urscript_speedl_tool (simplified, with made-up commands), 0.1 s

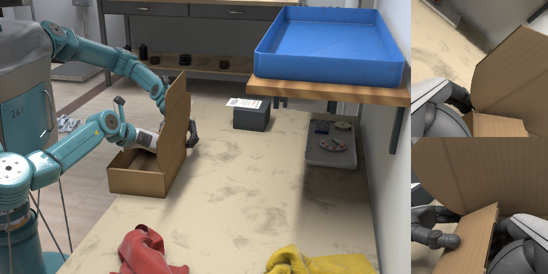R -142 574 1133, 8 63 77, 95 19 -25, 73, tips 18 4 125, 22 89 126, 0 95 125. L -90 546 1148, -24 17 -96, -91 -39 16, 71, tips 17 -4 124, 21 -90 126, 4 -90 125. Base. Camera 621, 0 43 90, 100 1 0

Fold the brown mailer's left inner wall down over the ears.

right: speedl(in_tool([-0.038, -0.030, -0.199, -0.29, -0.69, -0.20]), a=5)
right: rq_move(67)
right: set_thumb([-0.015, -0.003, 0.000])
right: set_index([-0.014, 0.009, -0.002])
right: set_middle([0.011, -0.019, 0.000])
left: speedl(in_tool([0.000, 0.000, 0.000, 0.00, 0.00, 0.00]), a=5)
left: rq_move(108)
left: set_thumb([0.000, 0.000, 0.000])
left: set_index([0.000, 0.000, 0.000])
left: set_middle([0.000, 0.000, 0.000])
set_base([0.000, 0.000, 0.00])
